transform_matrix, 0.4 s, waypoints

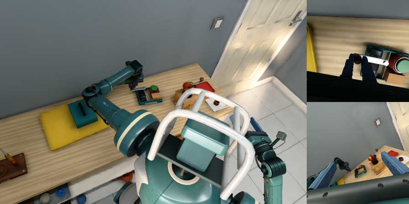R 399 -46 437, 55 84 -7, 77 -53 -36, 110. L 403 580 105, 11 18 -98, 85 -52 0, 19. Base. Camera -256 -33 1129, 51 34 -79, 67 -73 12
right matrix: 0.334 0.768 0.546 0.399 -0.140 -0.532 0.835 -0.046 0.932 -0.356 -0.070 0.437; gripper: 0.110
left matrix: 0.514 0.851 0.106 0.403 0.832 -0.524 0.180 0.580 0.209 -0.004 -0.978 0.105; gripper: 0.019
base: 0.000 0.000 0.000

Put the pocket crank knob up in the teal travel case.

right matrix: 0.334 0.769 0.546 0.399 -0.140 -0.532 0.835 -0.046 0.932 -0.356 -0.070 0.437
left matrix: 0.825 0.537 0.176 0.435 0.523 -0.844 0.121 0.567 0.213 -0.008 -0.977 0.105; gripper: 0.010
